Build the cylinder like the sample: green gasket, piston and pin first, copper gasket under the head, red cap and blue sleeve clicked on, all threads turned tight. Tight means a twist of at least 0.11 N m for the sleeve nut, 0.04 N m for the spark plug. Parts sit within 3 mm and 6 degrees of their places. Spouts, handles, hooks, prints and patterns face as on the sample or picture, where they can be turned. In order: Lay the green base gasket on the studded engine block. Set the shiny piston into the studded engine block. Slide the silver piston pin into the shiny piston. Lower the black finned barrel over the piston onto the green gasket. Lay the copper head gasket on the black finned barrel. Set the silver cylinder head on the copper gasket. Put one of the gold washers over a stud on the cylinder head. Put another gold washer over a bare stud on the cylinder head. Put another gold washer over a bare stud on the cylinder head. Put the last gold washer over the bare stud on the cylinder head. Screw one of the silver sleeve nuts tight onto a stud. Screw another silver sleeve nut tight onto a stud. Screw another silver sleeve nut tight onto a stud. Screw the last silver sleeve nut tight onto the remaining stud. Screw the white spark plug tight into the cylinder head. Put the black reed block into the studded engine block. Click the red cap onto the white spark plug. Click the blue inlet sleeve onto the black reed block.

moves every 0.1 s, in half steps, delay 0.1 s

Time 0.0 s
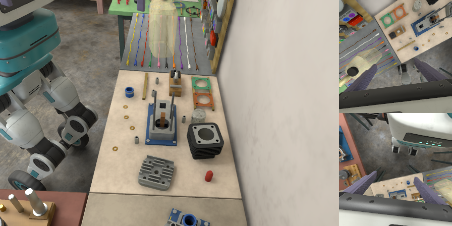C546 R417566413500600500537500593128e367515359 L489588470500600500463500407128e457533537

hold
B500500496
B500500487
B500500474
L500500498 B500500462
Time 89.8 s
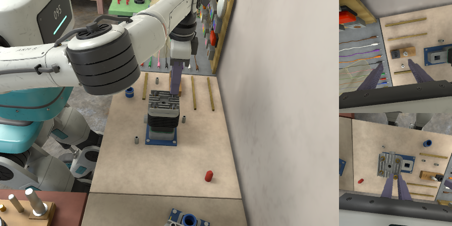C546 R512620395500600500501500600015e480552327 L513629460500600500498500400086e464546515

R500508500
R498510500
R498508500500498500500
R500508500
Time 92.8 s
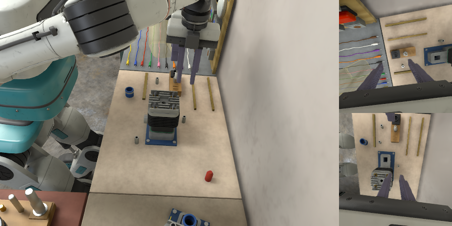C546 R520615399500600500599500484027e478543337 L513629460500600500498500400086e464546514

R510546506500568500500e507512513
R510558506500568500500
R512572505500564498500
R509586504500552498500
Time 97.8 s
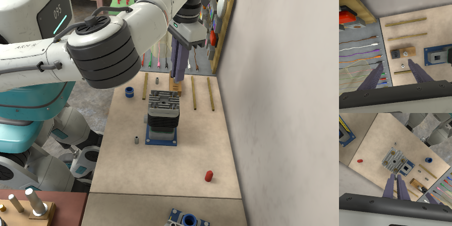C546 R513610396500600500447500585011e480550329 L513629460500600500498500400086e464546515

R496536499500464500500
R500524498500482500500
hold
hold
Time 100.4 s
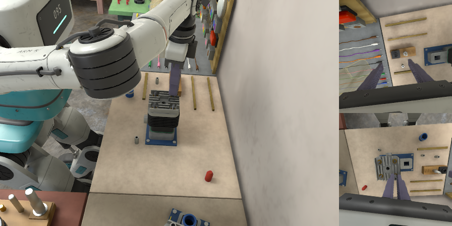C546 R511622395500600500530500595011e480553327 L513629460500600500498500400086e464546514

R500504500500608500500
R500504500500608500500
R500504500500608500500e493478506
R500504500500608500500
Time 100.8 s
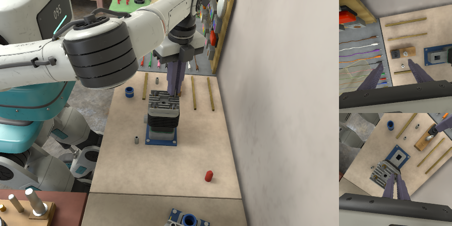C546 R511622396500600500590500543011e479549328 L513629460500600500498500400086e464546514

R500504498500608500500
R500504498500606500500
R500504498498606500500e490476511
R500504498500608500500
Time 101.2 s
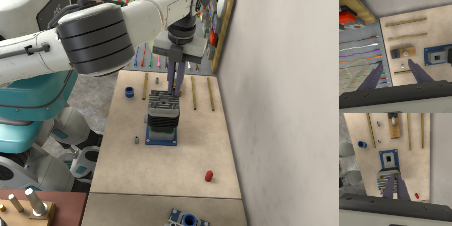C546 R511622396500600500593500462011e477545329 L513629460500600500498500400086e464546515

R498504499500608500500
R498504499498606500500
R498504499498606500500
R498504499500608500500e488472517
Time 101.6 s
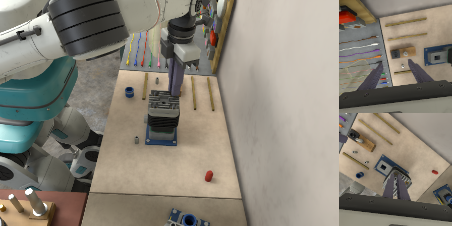C546 R512622396500600500535500406011e475540331 L513629460500600500498500400086e464546514

R498504500500608500500
R498504500498606500500
R498504500500606500500
R498504500500608500500
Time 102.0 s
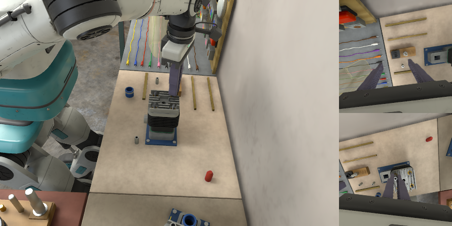C546 R512622395500600500455500411011e472534335 L513629460500600500498500400086e464546514

R498504500500608500500e484472527
R498504500500602500500
R498504500500586500500
R500504500500564500500
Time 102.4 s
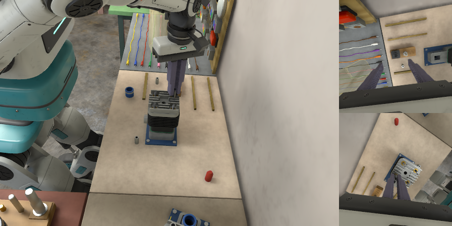C546 R511622395500600500404500471011e469528339 L513629460500600500498500400086e464546514

R500504500500534500500
hold
R500502500500502500500
hold
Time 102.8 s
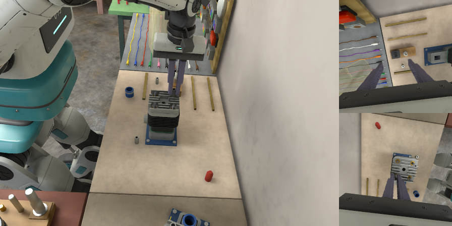C546 R511622395500600500400500502011e467526342 L513629460500600500498500400086e464546514

hold
R500504500500498500512
hold
hold
hold
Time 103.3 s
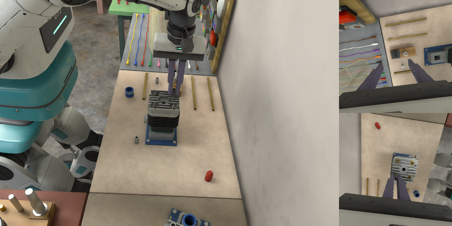C546 R511622395500600500400500502019e467526342 L513629460500600500498500400086e464546514

R500498502500492500500
R500498502500456500500
R500500500500420500500
R500500498500404500500
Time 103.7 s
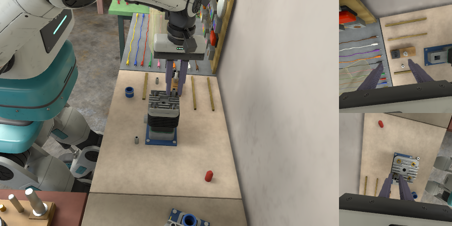C546 R511623396500600500401500487023e468527341 L513629460500600500498500400086e464546515

R500500500500400500500
R500500500500400500500
R500500500500400500500e511520487
R500500500500400500500
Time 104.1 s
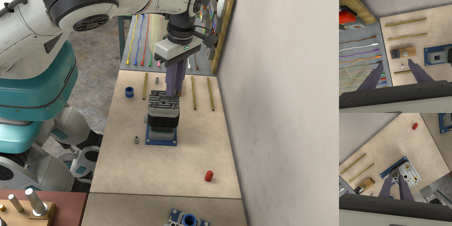C546 R511623395500600500437500422023e472533336 L513629460500600500498500400086e464546515

R500500502500402500500
R500500500500402500500
R500500500500400500500
R500500500500400500500
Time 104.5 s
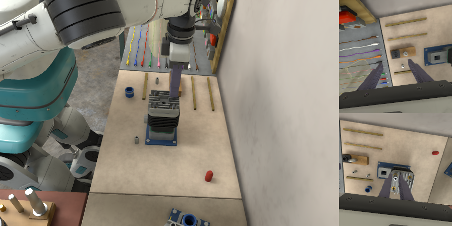C546 R511622395500600500508500400023e474538332 L513629460500600500498500400086e464546515

R500500500500402500500e508518492
R500500500500402500500
R498500500498400500500
R500500500498400500500
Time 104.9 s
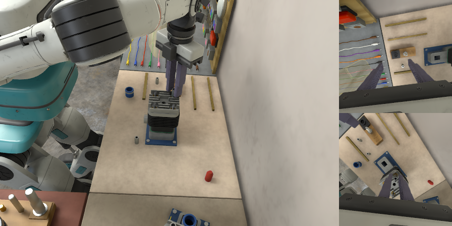C546 R511622396500600500575500434023e476543330 L513629460500600500498500400086e464546515

R502500500500400500500
R500500500500400502500e504514493
R500500500500400502500
R498500500500400500500
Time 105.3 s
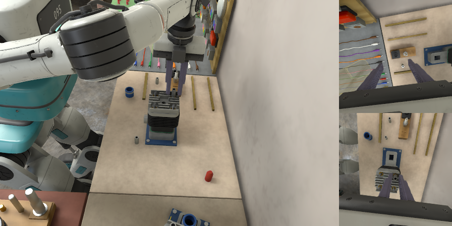C546 R511622395500600500600500505023e478547329 L513629460500600500498500400086e464546515

R500500500500402500500
R500500500500402500500
R500500500500400500500e503512497
R500500500500400500500
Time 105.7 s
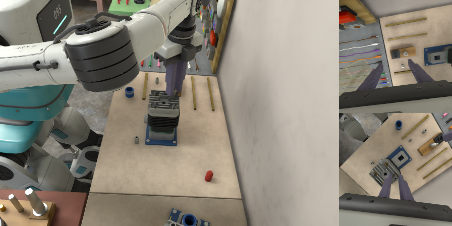C546 R511622396500600500568500573023e479551327 L513629460500600500498500400086e464546515

R500500500500400500500
R500500500498400500500
R500500500498404500500
R500500500500420500500e502506500
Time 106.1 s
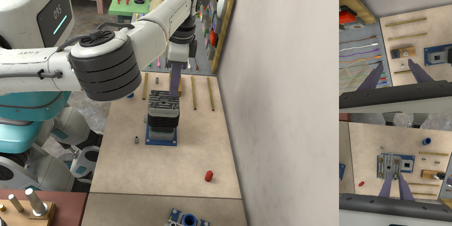C546 R511622395500600500498500600023e480555327 L513629460500600500498500400086e464546515

R500500498500440500478
R500500500500466500500
R500500500500486500500
R500500500500498500500
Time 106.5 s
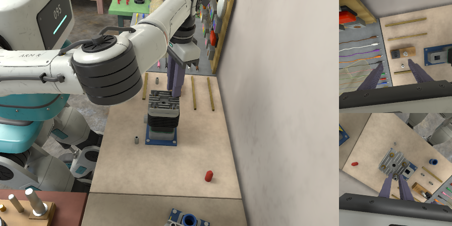C546 R511622395500600500453500588023e481556327 L513629460500600500498500400086e464546514

R500500500500512500500
R500500500500548500500
R500500500500586500500
R500500500500602500500e495480503
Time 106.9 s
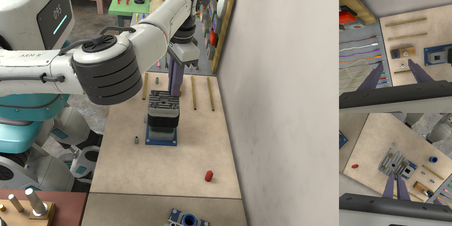C546 R511622395500600500467500594011e481556327 L513629460500600500498500400086e464546514

R500500500500606500500
R500500500500606500500
R500500500500604500500
R500500500500604500500
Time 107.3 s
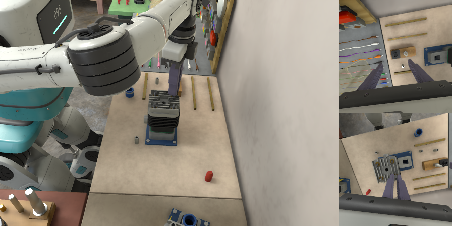C546 R511622396500600500545500589011e480552327 L513629460500600500498500400086e464546515

R500500500500606500500
R500500500500606500500e493476506
R500500500500604498500
R500500498500604498500
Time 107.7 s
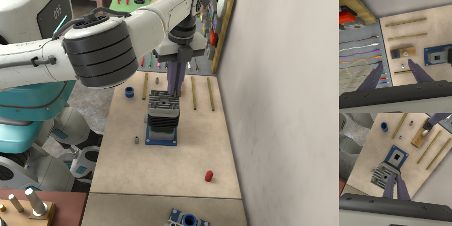C546 R511622396500600500596500529011e479548328 L513629460500600500498500400086e464546514

R500500498500606500500
R500500498500606500500
R500500498500604500500e490476511
R500500498500604500500
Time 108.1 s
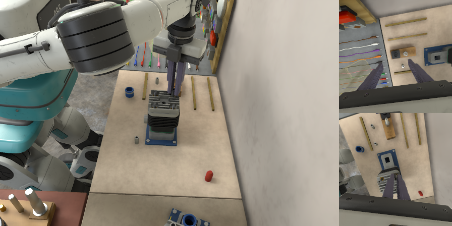C546 R512622396500600500587500451011e477544329 L513629460500600500498500400086e464546515

R498500499500606500500
R498500499500606500500
R498500499500604500500e489474513
R498500500500604500500
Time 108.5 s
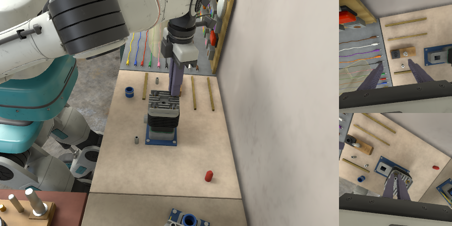C546 R512622396500600500514500401011e474538332 L513629460500600500498500400086e464546514

R498500500500606500500
R498500500500606500500
R498500500500604500500
R498500500500604500500e483470523
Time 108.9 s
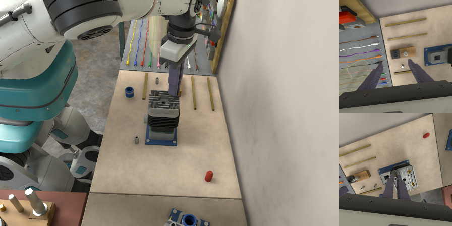C546 R512622395500600500446500416011e472534335 L513629460500600500498500400086e464546514

R498500500500604500500
R498500500500606500500
R498500500500602500500
R500500500500584500500
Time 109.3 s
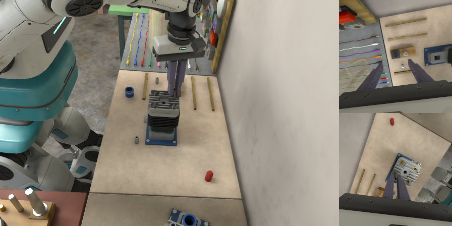C546 R511622395500600500402500481011e469528340 L513629460500600500498500400086e464546514

R500500500500562500512
R500500500500536500500
R500500500500514500500
R500500500500504500500
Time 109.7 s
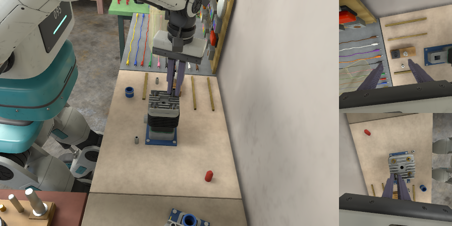C546 R511622395500600500405500530022e466524344 L513629460500600500498500400086e464546514

hold
hold
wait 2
R500500500500456500500
R500500500500414500500
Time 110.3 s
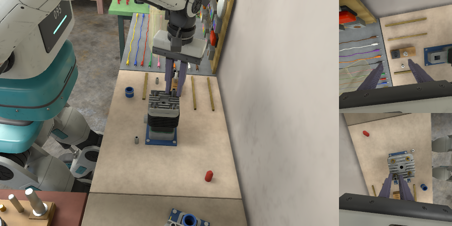C546 R511622395500600500405500532023e466524344 L513629460500600500498500400086e464546514

R502500500500402500500
R500500500500402500500
R500500500500400500500
R500500500500400500500
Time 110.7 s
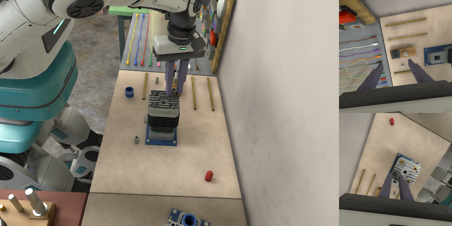C546 R511622395500600500407500462023e470529338 L513629460500600500498500400086e464546515

R500500500500402500500e511520487
R500500500500402500500
R500500500500400500500
R500500500500400500500
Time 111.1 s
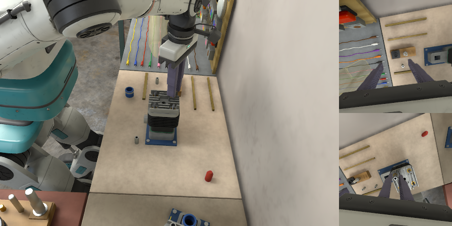C546 R511622395500600500460500408023e473535334 L513629460500600500498500400086e464546515

R500502500500400500500
R500502500500400500500
R500500500500402500500e508518492
R500500500500402500500
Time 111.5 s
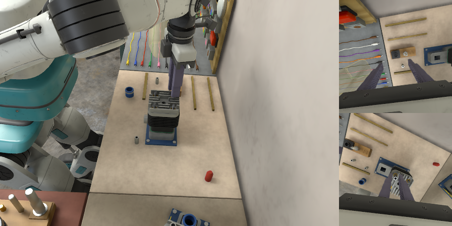C546 R511622395500600500535500406023e475540331 L513629460500600500498500400086e464546515

R500500500500400500500
R500500500500400500500
R500500500500400500500
R500500500500400500500e505514497
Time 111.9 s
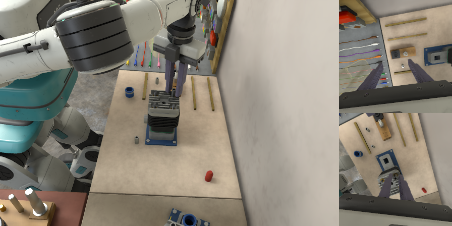C546 R511622395500600500590500457023e477545329 L513629460500600500498500400086e464546515

R500500500500400500500
R500500500498402500500
R500502500498402500500
R500500502500400502500
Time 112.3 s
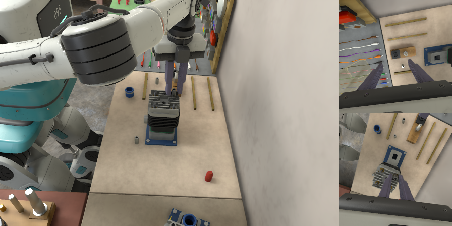C546 R511622395500600500595500532023e479549328 L513629460500600500498500400086e464546515

R500500500500400502500e503512497
R500500498500400500500
R500500500500400500500
R500500500500404500500
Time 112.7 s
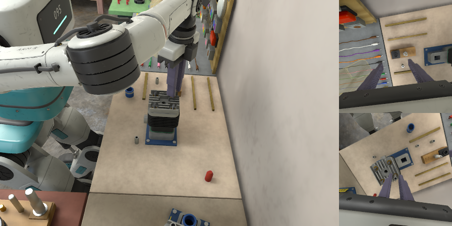C546 R511622395500600500546500589023e480552327 L513629460500600500498500400086e464546514

R500500500500420500500
R500500500500440500478
R500500500500466500500
R500502500500486500500
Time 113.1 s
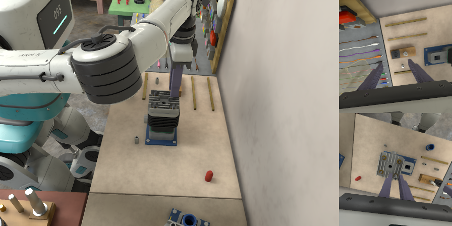C546 R511622395500600500486500599023e481556327 L513629460500600500498500400086e464546514

R500500500500498500500
R500500500500510500500
R500500500500546500500e497486503
R500500500500582500500
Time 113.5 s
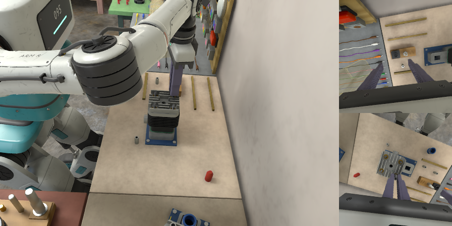C546 R511622395500600500483500599011e481556327 L513629460500600500498500400086e464546514

R500500500500598500500
R500500500500600500500
R500500500500600500500
R500500500500600500500e495480505
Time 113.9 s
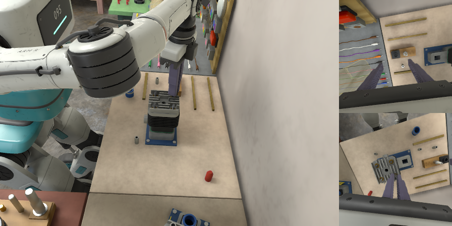C546 R511622395500600500550500587011e480553327 L513629460500600500498500400086e464546514

R500500500500600500500
R500500500500600500500
R500500500500600500500
R500500500500600500500e494478508
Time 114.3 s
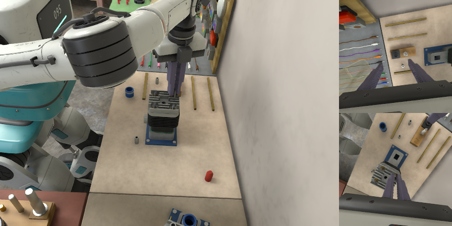C546 R511622395500600500596500527011e479549328 L513629460500600500498500400086e464546514

R500500500500600500500
R500500500500600500500
R500500500500600500500
R500500500500600500500
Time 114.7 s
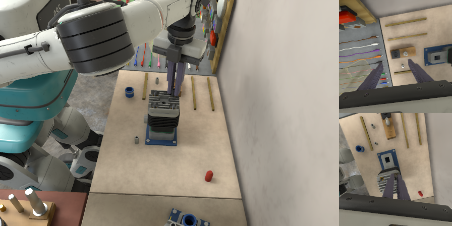C546 R511622396500600500588500452011e477545329 L513629460500600500498500400086e464546514

R500500500500600500500e488474511
R500500500500600500500
R500500500500600500500
R500500500500600500500
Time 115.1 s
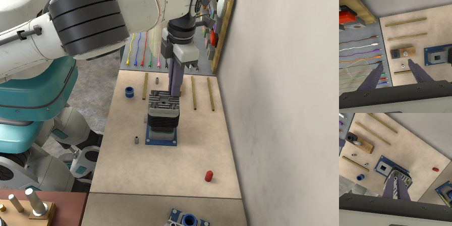C546 R511623395500600500529500404011e475540331 L513629460500600500498500400086e464546514

R500500500500598500500
R500500500500598500500
R500500500500600500500e486472520
R500500500500600500500
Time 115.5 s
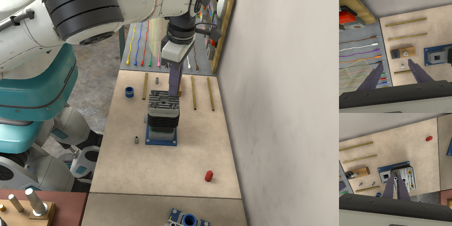C546 R511623395500600500455500411011e473535334 L513629460500600500498500400086e464546514

R500500500500600500500
R500500500500600500500
R500500500500600500500
R500500500500596500500
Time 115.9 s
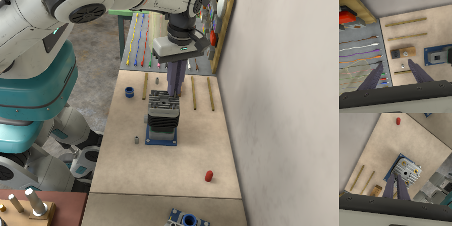C546 R511623395500600500405500468011e470529338 L513629460500600500498500400086e464546514

R500500500498580500500
R500500500498560500511
R500500500500534500500
R500500500500514500500
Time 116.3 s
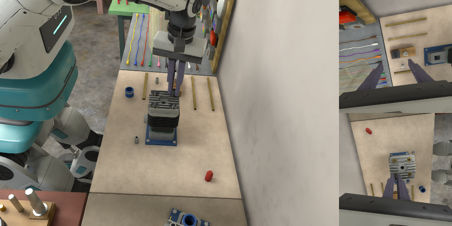C546 R511623395500600500404500529011e467525343 L513629460500600500498500400086e464546514

hold
hold
hold
hold
hold
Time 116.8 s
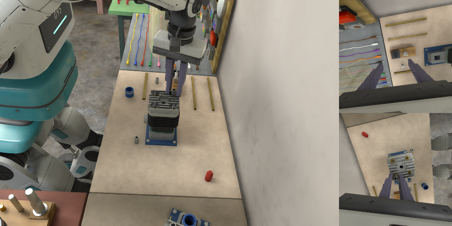C546 R511623395500600500406500535022e467525343 L513629460500600500498500400086e464546514

R500500500500458500500
R500500500500414500500
R500500498500402500500
R500500500500400500500
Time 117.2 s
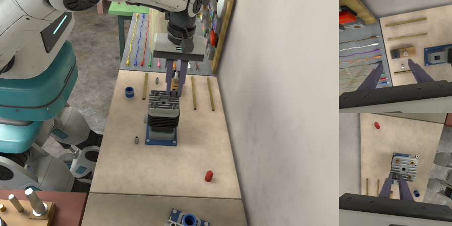C546 R511623395500600500400500493022e468527341 L513629460500600500498500400086e464546515

R500500500500400500500e512520483
R500500500500402500500
R498500500500400500500
R500502500500400500500
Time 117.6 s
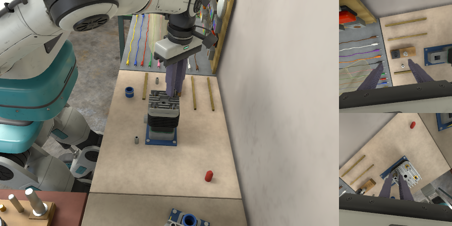C546 R511623395500600500433500426022e471532336 L513629460500600500498500400086e464546515

R500502500500402500500
R500500500500402500500
R500500500500400500500
R500500500500400500500e508518492
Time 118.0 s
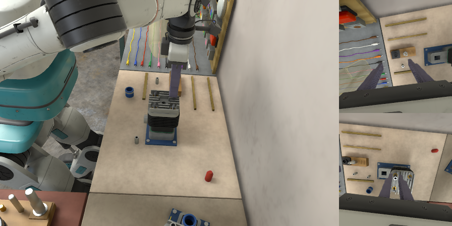C546 R511623395500600500503500400022e474538332 L513629460500600500498500400086e464546515

R500500500500400500500
R500500500500400500500
R500500500500402500500
R500500500500402500500
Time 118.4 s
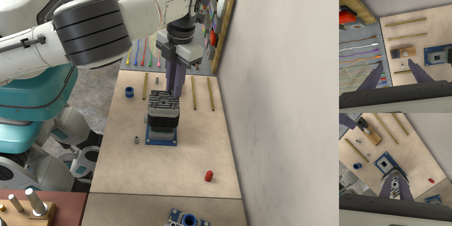C546 R511623395500600500572500431022e476543330 L513629460500600500498500400086e464546515

R500500500500400500500
R500500500498400500500e506514499
R500500500498400500500
R500500502500400502500
